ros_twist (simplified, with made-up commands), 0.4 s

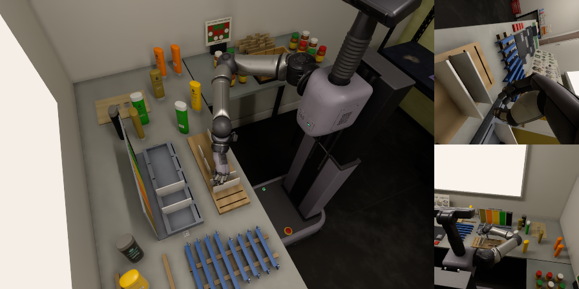R 477 16 80, 41 1 -91, 0 100 1, 14, tips 12 26 104, 20 53 105, 6 52 106, -9 34 55. Base. Camera 677 472 955, -24 -55 -80, -92 39 1

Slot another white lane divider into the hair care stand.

twist: {linear: {x: -0.034, y: 0.011, z: -0.023}, angular: {x: 0.00, y: 0.02, z: 0.00}}
gripper: {position: 0.014}
thumb: {thumb_x: 0.000, thumb_y: 0.000, thumb_z: 0.000}
index: {index_x: 0.000, index_y: 0.000, index_z: 0.000}
middle: {middle_x: 0.000, middle_y: 0.000, middle_z: 0.000}
ring: {ring_x: 0.000, ring_y: 0.000, ring_z: 0.000}
cmd_vel: {linear: {x: 0.000, y: 0.000}, angular: {z: 0.000}}
